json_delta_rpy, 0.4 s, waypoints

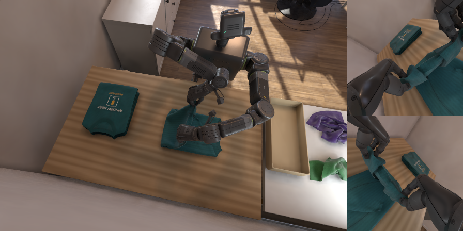R 381 -48 214, 0 0 -100, 41 -91 0, 1, tips 17 34 125, 22 50 126, 8 51 126, -13 47 122, -28 49 110. L 561 -45 195, 0 0 -100, 7 100 0, 2, tips 14 -33 125, 21 -50 126, 7 -51 125, -13 -49 122, -27 -49 109. Base. Camera 836 -7 1070, -38 -13 -92, -31 95 -1

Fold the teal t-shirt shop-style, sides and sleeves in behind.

{"right": {"position": {"x": -6.4, "y": 45.5, "z": -29.5}, "rotation": {"roll": 0.0, "pitch": -0.2, "yaw": 0.1}, "grip": 0.00, "thumb": {"thumb_x": 3.4, "thumb_y": 37.2, "thumb_z": -18.4}, "index": {"index_x": -3.4, "index_y": -22.5, "index_z": -11.7}, "middle": {"middle_x": -2.6, "middle_y": -10.3, "middle_z": -5.8}, "ring": {"ring_x": 0.1, "ring_y": 0.1, "ring_z": -0.4}, "little": {"little_x": 0.1, "little_y": 0.0, "little_z": 0.0}}, "left": {"position": {"x": -4.5, "y": 41.3, "z": -24.8}, "rotation": {"roll": -0.3, "pitch": 0.1, "yaw": 0.0}, "grip": 0.00, "thumb": {"thumb_x": 5.9, "thumb_y": -39.4, "thumb_z": -19.0}, "index": {"index_x": -2.6, "index_y": 22.0, "index_z": -11.0}, "middle": {"middle_x": -2.5, "middle_y": 10.5, "middle_z": -5.4}, "ring": {"ring_x": 0.4, "ring_y": 1.3, "ring_z": -0.3}, "little": {"little_x": 0.1, "little_y": -0.2, "little_z": 0.0}}, "base": {"forward": -0.1, "left": 0.1, "turn_left": 0.0}}
